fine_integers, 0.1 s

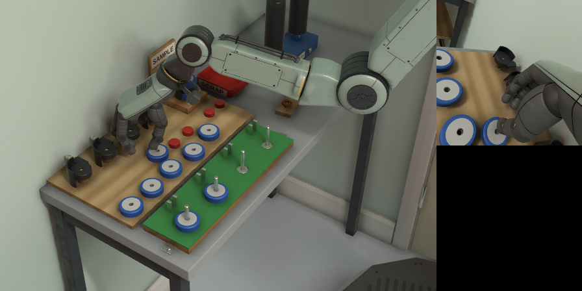R 713 105 52, 0 0 -100, 92 38 0, 28, tips 20 34 148, 31 81 150, 8 81 150, -13 49 80. Base. Camera 195 1219 1071, 23 -73 -64, -96 -29 0
71289,10464,5216,-17440,-26109,44,2797,1950,3390,14827,3059,8105,15008,815,8088,15013,-1328,4865,7993,0,0,0

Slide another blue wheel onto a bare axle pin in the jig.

70242,10035,5506,-17448,-26114,19,4426,1950,2290,14927,3059,8905,15008,815,8888,15013,-1325,4865,8002,-3,0,5
